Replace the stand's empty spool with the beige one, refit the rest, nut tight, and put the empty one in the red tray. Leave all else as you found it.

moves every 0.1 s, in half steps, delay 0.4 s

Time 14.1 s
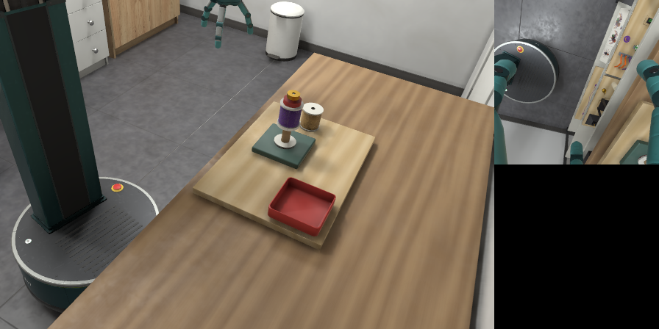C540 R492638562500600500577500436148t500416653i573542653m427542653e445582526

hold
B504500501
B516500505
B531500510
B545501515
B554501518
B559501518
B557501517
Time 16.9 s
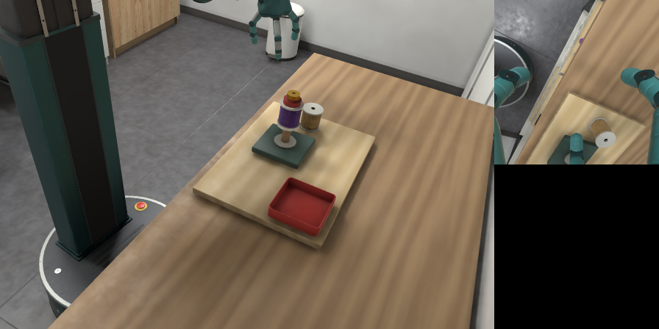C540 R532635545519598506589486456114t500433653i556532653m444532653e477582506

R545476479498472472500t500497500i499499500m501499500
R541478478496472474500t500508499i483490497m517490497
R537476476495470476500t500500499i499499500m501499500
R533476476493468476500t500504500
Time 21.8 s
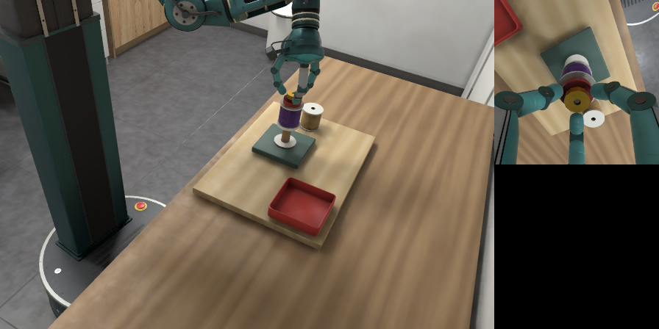C540 R538631471500600500491500600035t500474653i522513653m478513653e472590484

Rt500530480i462478468m537478469
Rt500533478i459476463m540477464
Rt500536474i456475456m543475457
Rt500537472i455474453m545474454
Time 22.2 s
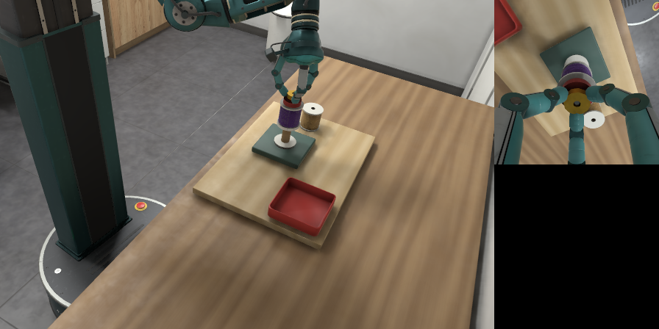C540 R537632471500600500490500600024t500480651i518511652m482510652e472590484

R502496500
Ri455474454
Rm544475455
hold
hold
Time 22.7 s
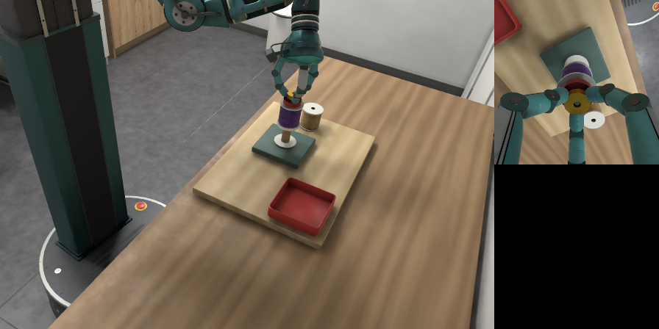C540 R537632471500600500490500600023t500481651i518510651m483510651e472590484

R500494502500486498500
R500494502500470498500
R502496502500446500500
R500496500500426500500
R500494500500416498500
R500496500500416498500
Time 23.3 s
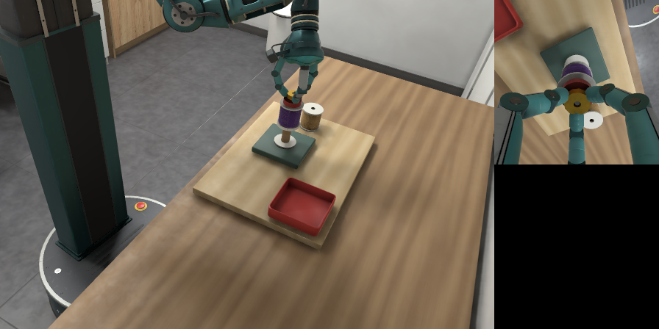C540 R538632471500600500484500599023t500481651i518510651m483510651e471591484

R500496500500416498500
R500494500500422498500
R500494500500450498500
hold
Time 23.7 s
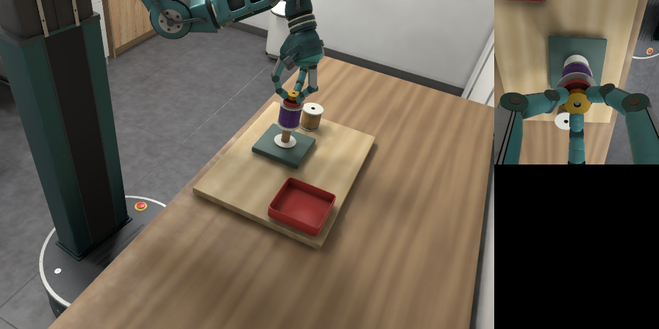C540 R538632471499600500436499577023t500481650i518510651m483510651e465594483

hold
R500496500500500500500
hold
Rt500529481i462478468m537479469
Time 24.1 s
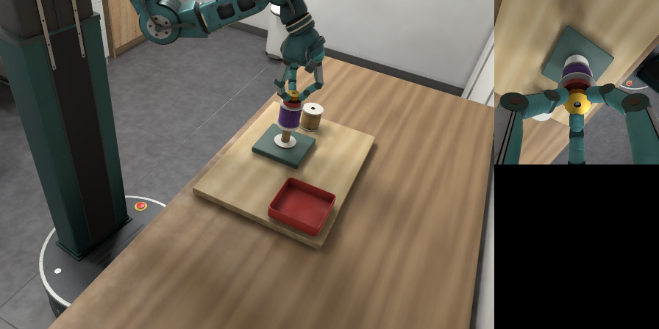C540 R538632471500600500409500541023t500481650i518510651m483510651e460597480

R500496500500496498500t500511495i485491492m515492492
R500496500500490498500t500499500i500500501m500500501
R500496500500490500500t500499500i501500500m499500500
R500498500500492500500t500499500i501500500m499500500
R500500500t500498500i501500499m499500499
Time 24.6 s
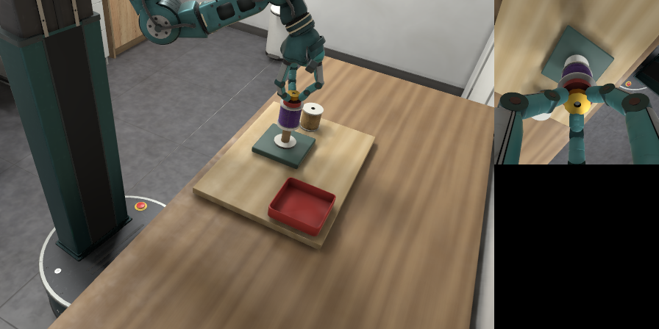C540 R538632471499600500409499541024t500480651i518511652m482510651e460597480

R500502498500500502500t500494500i504502499m495503499
R500502494500512502500t500487501i511506499m488507500
R497502490500522500500t500483501i515509500m485509500
R497502484500528500500t500484501i514508501m486508501
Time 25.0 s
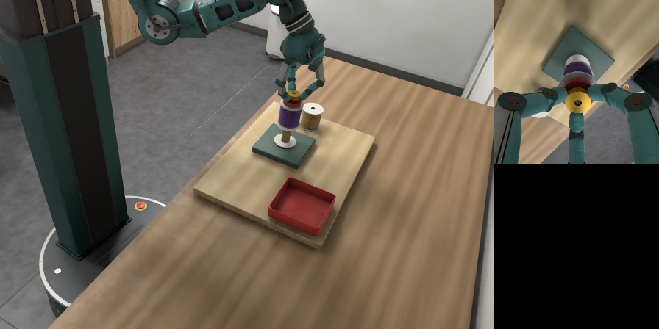C540 R538632471500600500406500535029t500478651i521512653m480512652e459597480

R497500480500526500500
R497500478500516500500
R495500478500506500500
R482500471
